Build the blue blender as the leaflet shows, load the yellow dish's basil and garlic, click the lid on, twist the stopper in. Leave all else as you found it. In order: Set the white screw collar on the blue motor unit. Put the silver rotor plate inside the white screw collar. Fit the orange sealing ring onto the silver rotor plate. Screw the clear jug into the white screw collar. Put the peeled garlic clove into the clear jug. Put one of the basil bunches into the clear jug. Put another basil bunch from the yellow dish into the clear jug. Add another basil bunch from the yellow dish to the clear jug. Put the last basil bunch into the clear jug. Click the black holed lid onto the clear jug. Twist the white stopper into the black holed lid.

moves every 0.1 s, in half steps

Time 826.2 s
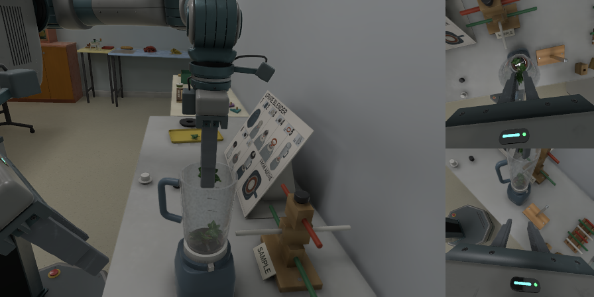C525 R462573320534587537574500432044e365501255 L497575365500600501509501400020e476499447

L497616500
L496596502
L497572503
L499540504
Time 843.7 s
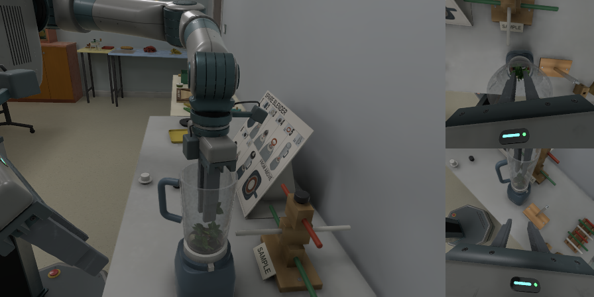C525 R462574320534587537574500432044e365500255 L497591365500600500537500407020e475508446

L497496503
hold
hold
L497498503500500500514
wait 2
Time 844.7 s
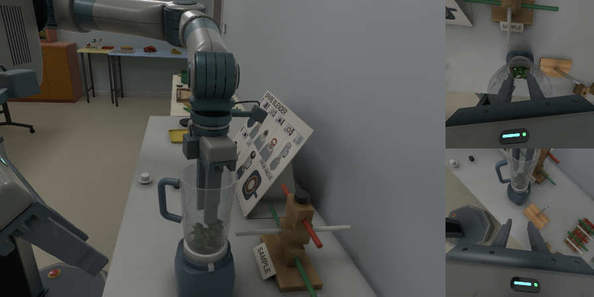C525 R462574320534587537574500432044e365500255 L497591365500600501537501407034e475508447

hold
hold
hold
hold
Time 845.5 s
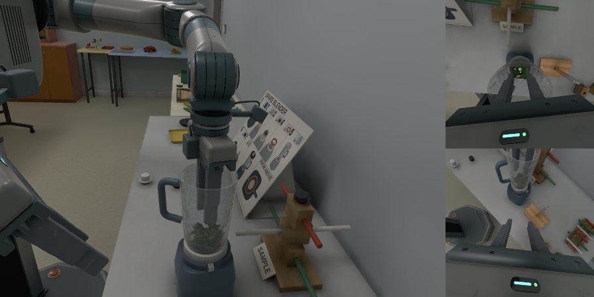C525 R462574320534587537574500432044e365500255 L497591365500600501537501407034e475508446

L497450503
L497418503
L497396503
L497382503
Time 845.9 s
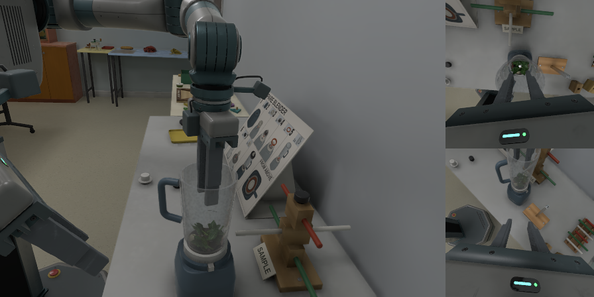C525 R462574320534587537574500432044e365500255 L497578365500600500537500407034e476502447

L496382507
L495390522
L493406543
L487434585
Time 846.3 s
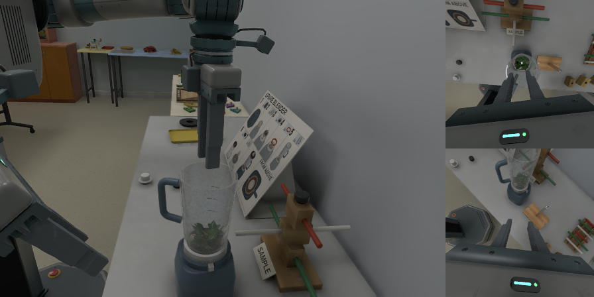C525 R462574319534587537574500432044e365500255 L496561369500600500537500407034e476491451

L481460624
L477480654
L475490670499500502540
L472498676499500502540
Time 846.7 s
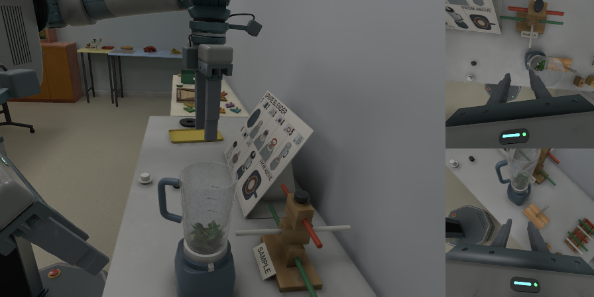C525 R462573320534587537574500432044e365500255 L494558393501600500537499407067e479487474

L471504678500500503540
L470510679502500501540
L470516679502500501535
L471522678e460512666
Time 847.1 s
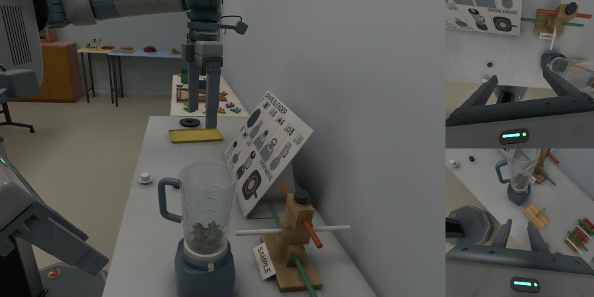C525 R462574320534587537574500432044e365501255 L489559421501600499537499407127e477488502

L471528675e450516663
L472532673e440518655
L472538671
L473542669
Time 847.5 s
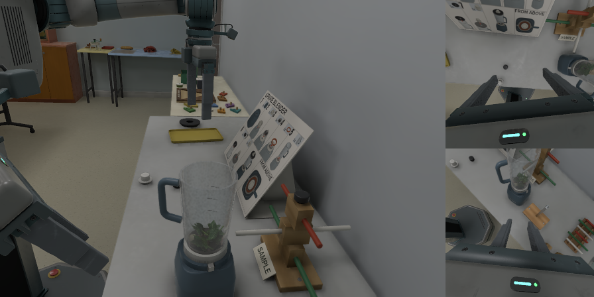C525 R462573320534587537574500432044e365501255 L485565448501600499537499407127e468490529

L472548668
L473550669
L474548659
L479536617
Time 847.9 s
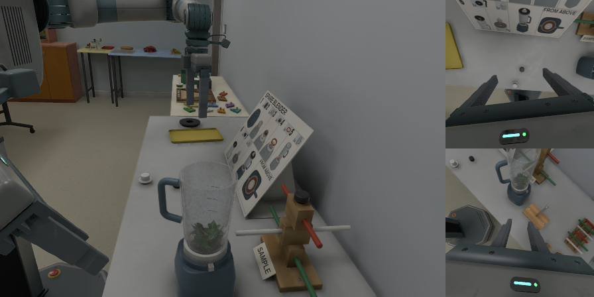C525 R462573320534587537574500432044e365501255 L482573475500600499537499407127e453497552

Le458510546
L494506523
hold
hold
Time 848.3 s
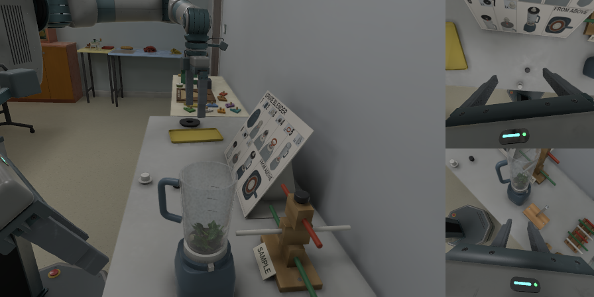C525 R462574320534587537574500432044e365500255 L481575480500600500537500407127e447498558

hold
hold
L491516555
L484532605
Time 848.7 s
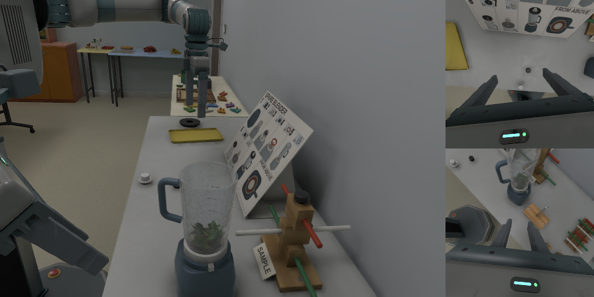C525 R462574320534587537574500432044e365500255 L480576483500600500537500407127e446498559

L475548650
L473552666
L473554669
L473554669
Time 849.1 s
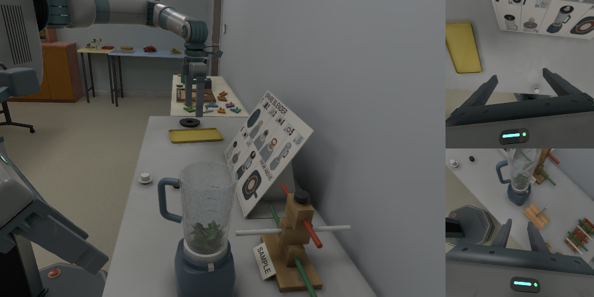C525 R462573320534587537574500432044e365500255 L477584509500600499537499407127e426503573

L474552667
L473552666
L473552666
L472552668
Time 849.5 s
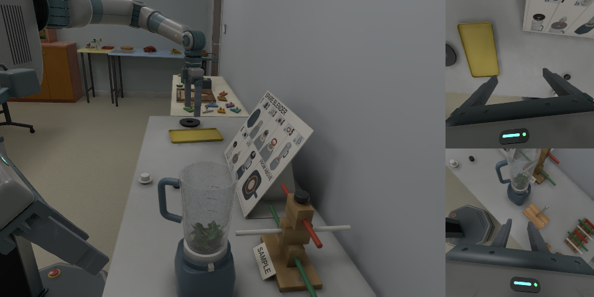C525 R462573320534587537574500432044e365500255 L473593536500600499537499407127e406506582

L473552669
L474552667
L474552667e440504510
L474552667e452506508
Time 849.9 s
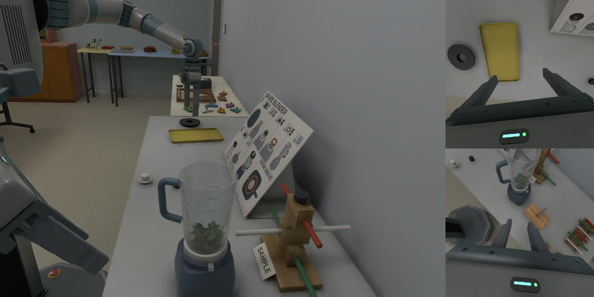C525 R462573320534587537574500432044e366500255 L469602563499600499537499407127e393506585

L473552666e465506505
L473552666e479504501
L473552666e496504499
L473552666e510506498
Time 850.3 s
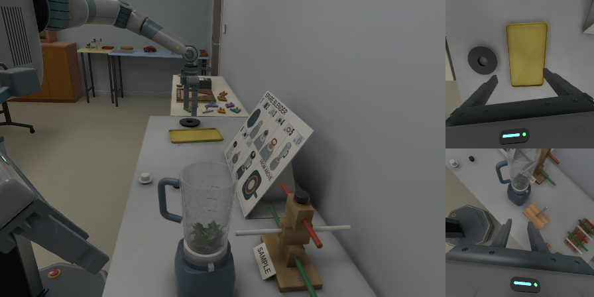C525 R462573320534587537574500432044e365501255 L465611590500600499537499407127e388506586

L474552667
L475552663
L479556646
L481560621
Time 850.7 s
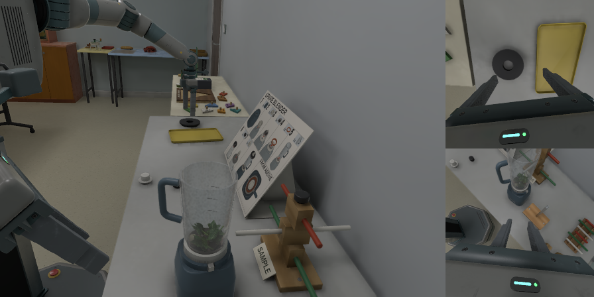C525 R462573320534587537574500432044e366501255 L461620615500600498537499407127e394508585

L488554578
L493542541
L498526512
L499514502
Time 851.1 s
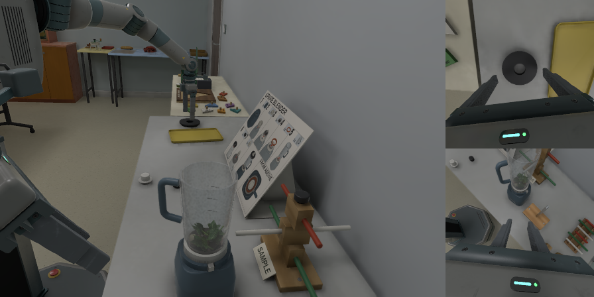C525 R462573320534587537574500432044e366501255 L460627623500600499537499407127e402512583

hold
hold
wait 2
L498498499
L498500499
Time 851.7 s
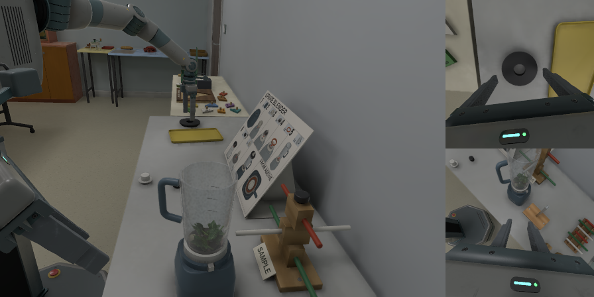C525 R462573320534587537574500432044e366501255 L460628623500600500537500407127e403512583

L504514501
L509528502e540514486
L509544502
L507548501
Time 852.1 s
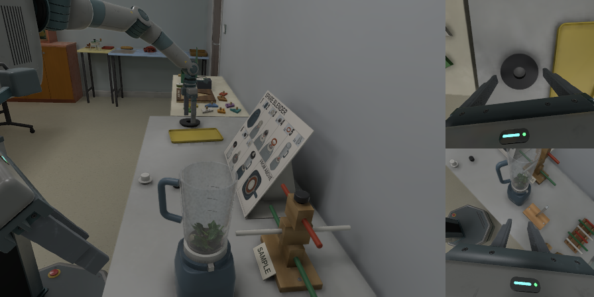C525 R462573320534587537574500432044e366501255 L462633623500600500537500407127e407514581

L502544501
L500532500
L498518499
hold
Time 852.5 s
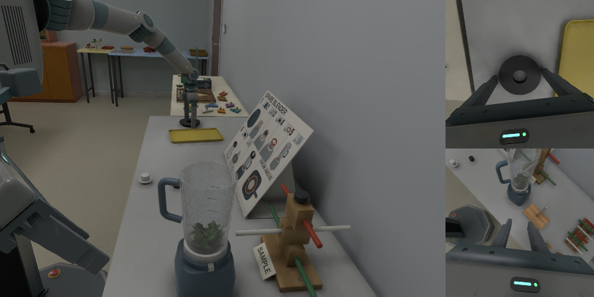C525 R462573320534587537574500432044e366501255 L462638623500600500537500407127e412518579

hold
L498498499500500500472
hold
hold
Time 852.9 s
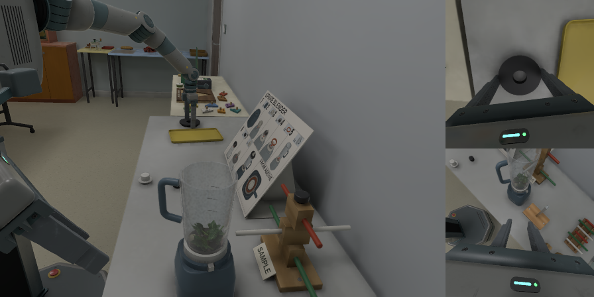C525 R462573320534587537574500432044e366501255 L462639623500600500537500407111e412518579

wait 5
L498496496
hold
hold
hold
L500480497
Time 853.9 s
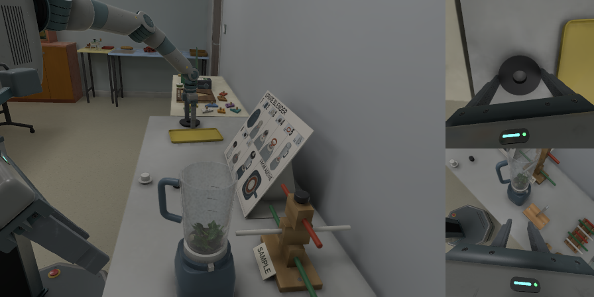C525 R462573320534587537574500432044e366501255 L462638623500600500537500407111e412518579

L499460492
L502436468
L504420438
L510410400
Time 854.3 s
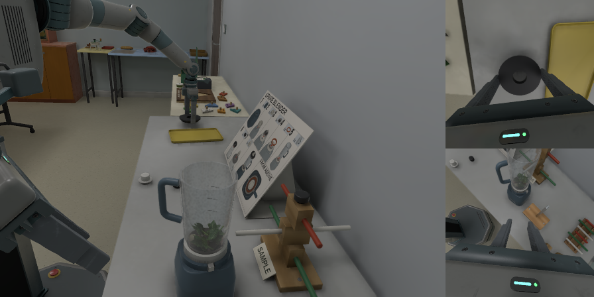C525 R462573320534587537574500432044e366501255 L462629617500600500537500407111e405512582

L512408371
L515406355
L516406348
L517406346
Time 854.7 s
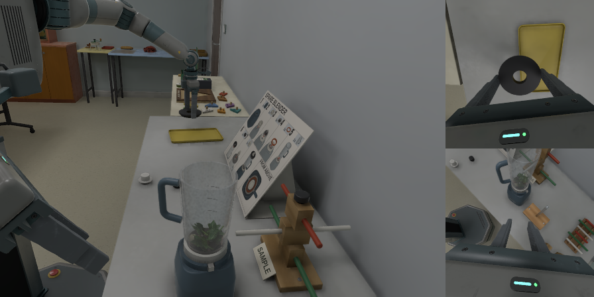C525 R462573320534587537574500432044e366501255 L465615595500600500537500407111e391507586

L516408345
L516410345
L514410344
L514410344
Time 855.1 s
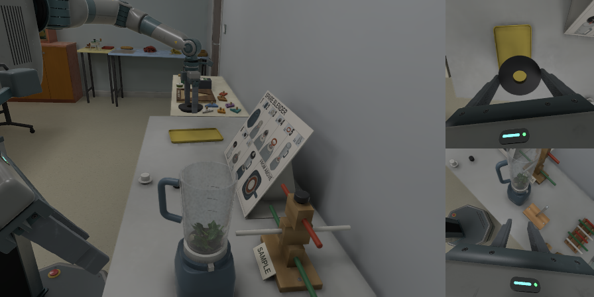C525 R462573320534587537574500432044e366501255 L468600570501600501537500407111e388506586

L515410342
L515410342
L515410342
L512410342
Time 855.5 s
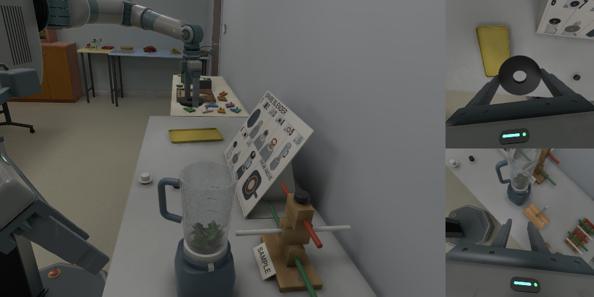C525 R462573320534587537574500432044e366501255 L471586545501600500537500407111e395505585

L512412342
L514412344
Re502500501 L515414342e617476458
L515418342e624468449
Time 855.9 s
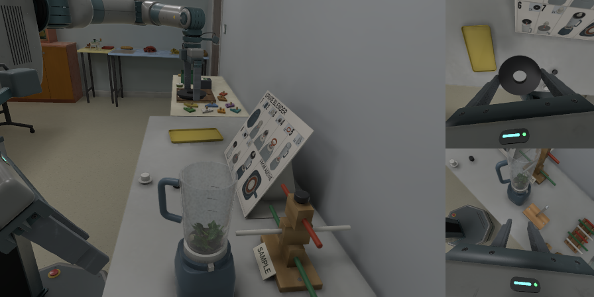C525 R462573320534587537574500432044e366501255 L474572520500600500537500407111e411503581

L515424342e631462437
L515432339e636464425
L515440336e638464414
L514450334e637460398
